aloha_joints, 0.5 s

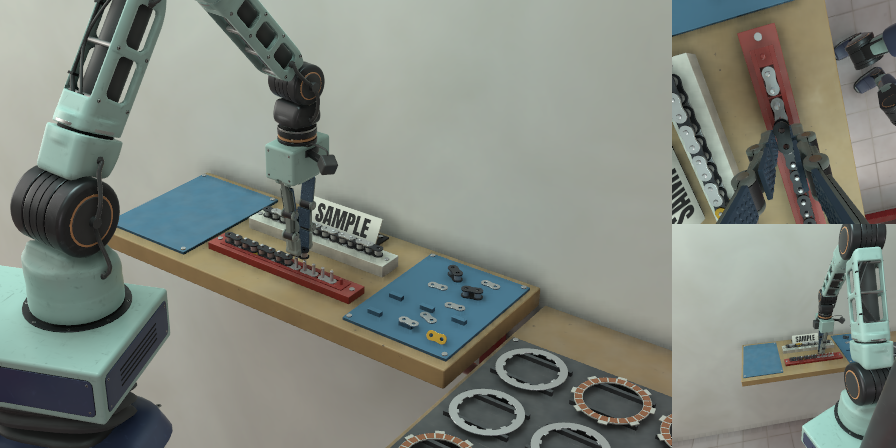R joints 23 26 -5 114 3 40 82, 417 -203 953, -1 0 -100, -93 38 1, 17. Torso joints 398. Base. Camera -1154 -693 1846, 85 23 -47, 26 -97 0
[0.407, 0.457, -0.090, 1.997, 0.058, 0.696, 1.424, 0.12, 0.398, 0.000, 0.000, 0.000]

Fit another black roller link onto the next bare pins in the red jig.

[0.407, 0.473, -0.090, 2.000, 0.061, 0.677, 1.422, 0.08, 0.398, 0.000, 0.000, 0.000]
